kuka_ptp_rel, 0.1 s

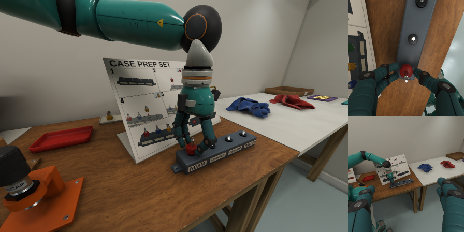R joints 33 60 52 138 -64 92 -72, 277 -248 430, 57 74 -35, 78 -62 -4, 126, tips 0 -75 146, 12 74 147, -12 74 147. L joints 81 63 -79 117 -94 78 -33, 392 184 61, 0 0 -100, -25 -97 0, 30, tips 0 24 146, 12 -23 147, -12 -23 146. Torso joints 485. Head 41 22. Camera 179 60 239, 70 60 -38, 65 -76 0

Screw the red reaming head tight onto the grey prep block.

L: PTP_REL {A1 -0.42, A2 -0.08, A3 0.56, A4 0.04, A5 -0.21, A6 0.43, A7 11.89}
L: GRIP(30.4)
